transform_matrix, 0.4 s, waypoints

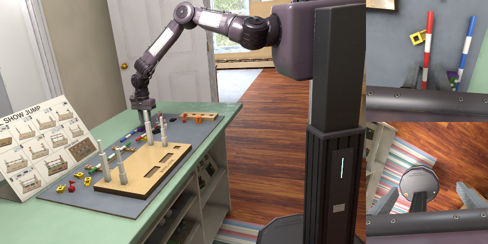R 420 -136 1099, 0 0 -100, 0 -100 0, 110. L 326 676 893, -4 3 -100, 55 83 0, 27. Base. Camera -1061 644 1379, 93 -10 -34, -15 -98 -11
right matrix: 1.000 0.000 0.002 0.420 0.000 -1.000 0.000 -0.136 0.002 0.000 -1.000 1.099; gripper: 0.110
left matrix: -0.833 0.551 -0.039 0.326 0.551 0.834 0.030 0.676 0.049 0.004 -0.999 0.893; gripper: 0.027
base: 0.000 0.000 0.000

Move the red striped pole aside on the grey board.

right matrix: 1.000 0.000 0.002 0.420 0.000 -1.000 -0.001 -0.136 0.002 0.001 -1.000 1.099
left matrix: -0.833 0.552 -0.038 0.324 0.551 0.834 0.030 0.676 0.049 0.004 -0.999 0.851
